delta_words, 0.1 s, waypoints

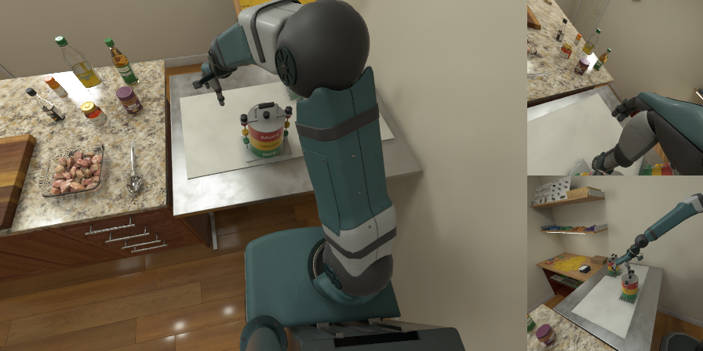R -154 571 602, 0 100 0, -49 0 87, 75, tips 15 2 125, 24 91 126, 6 92 125. Base. Head -4 62. Camera 934, 0 88 47, 100 0 0

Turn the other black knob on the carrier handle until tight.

done
